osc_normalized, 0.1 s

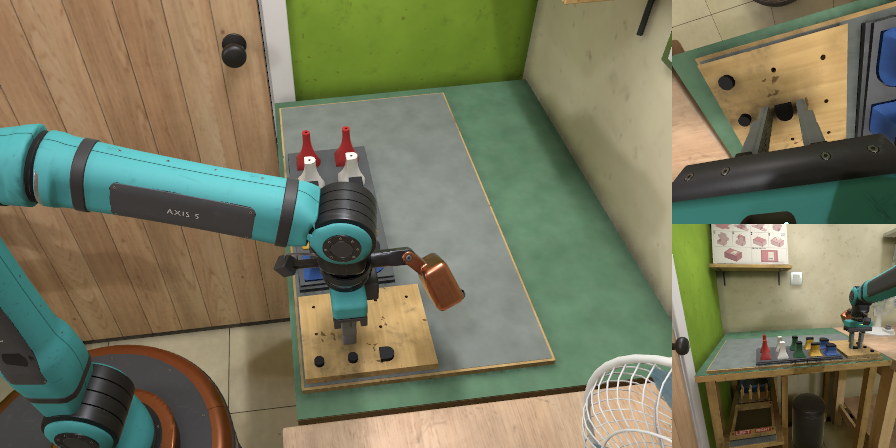R 554 -66 40, 0 1 -100, -2 100 1, 32. Base. Camera 520 -623 823, 3 70 -71, 100 -8 -4

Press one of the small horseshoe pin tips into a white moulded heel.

[0.000, 0.003, -0.001, 0.000, 0.000, 0.000, 0.42, 0.000, 0.000, 0.000]
